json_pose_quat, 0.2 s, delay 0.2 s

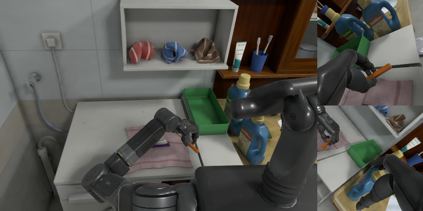R 400 -219 242, 13 6 -99, 89 43 15, 96, tips 15 -12 123, 21 106 124, 4 106 125, -13 107 122, -28 104 102. L 480 51 73, 13 -10 -99, -52 84 -15, 10, tips 15 -32 124, 24 -57 126, 6 -57 125, -10 -43 56, -22 -42 51. Base. Camera -252 249 786, 81 -7 -58, -6 -100 3
{"right": {"position": [0.400, -0.219, 0.242], "rotation": [0.039, 0.532, 0.844, 0.062], "gripper": 0.096, "thumb": [0.015, -0.012, 0.123], "index": [0.021, 0.106, 0.124], "middle": [0.004, 0.106, 0.125], "ring": [-0.013, 0.107, 0.122], "little": [-0.028, 0.104, 0.102]}, "left": {"position": [0.480, 0.051, 0.073], "rotation": [0.048, -0.276, 0.958, -0.064], "gripper": 0.010, "thumb": [0.015, -0.032, 0.124], "index": [0.024, -0.057, 0.126], "middle": [0.006, -0.057, 0.125], "ring": [-0.010, -0.043, 0.056], "little": [-0.022, -0.042, 0.051]}, "base": [0.000, 0.000, 0.000]}

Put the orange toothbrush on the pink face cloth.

{"left": {"position": [0.482, 0.082, 0.072], "rotation": [0.077, -0.405, 0.907, -0.090], "gripper": 0.000, "thumb": [0.016, -0.043, 0.121], "index": [0.023, -0.052, 0.123], "middle": [0.006, -0.053, 0.123]}}
